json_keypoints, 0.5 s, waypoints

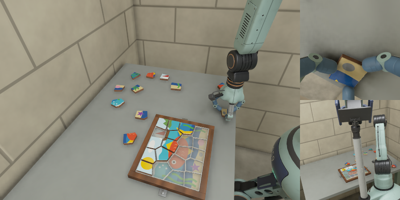R 232 -180 7, 1 -2 -100, 13 -99 2, 41, tips 0 -28 132, 26 12 133, -26 12 133. Base. Camera 315 467 580, 29 -71 -64, -94 -33 -5
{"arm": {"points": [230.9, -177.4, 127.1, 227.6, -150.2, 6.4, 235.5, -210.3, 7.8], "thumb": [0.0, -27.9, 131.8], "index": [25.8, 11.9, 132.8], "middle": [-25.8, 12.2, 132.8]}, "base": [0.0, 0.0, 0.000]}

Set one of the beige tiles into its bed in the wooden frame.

{"arm": {"points": [232.5, -170.8, 154.1, 228.7, -151.1, 33.5, 238.0, -196.0, 34.6], "thumb": [0.0, -27.4, 132.1], "index": [17.0, 9.8, 129.0], "middle": [-16.7, 10.0, 129.0]}, "base": [0.0, -0.1, 0.000]}
